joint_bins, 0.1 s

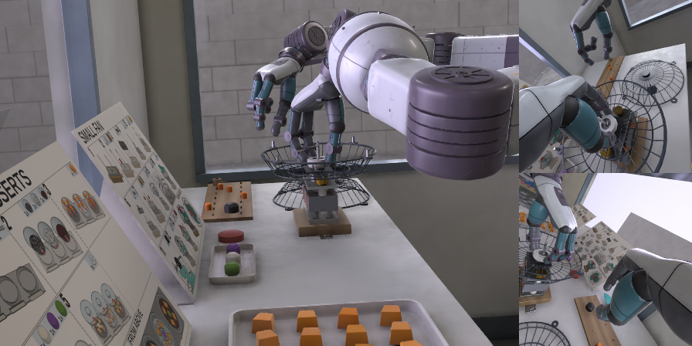R joints 122 70 -79 106 111 -44 -24, 766 -257 183, 20 27 -94, 57 75 34, 18, tips 21 31 153, 23 85 154, 9 54 93. L joints 120 33 -76 118 66 -74 42, 665 -78 143, 1 0 -100, -72 69 0, 34, tips 22 -30 153, 34 -84 155, 9 -84 154. Torso joints 278. Base. Camera 707 1263 386, 5 -98 -20, -100 -4 -5

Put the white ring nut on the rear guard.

128 128 128 128 128 128 128 40 128 128 128 128 128 128 128 128 128 128 128 128 128 128 128 128 40 128 128 128 128 128 128 128 128 128 128 128 128 128
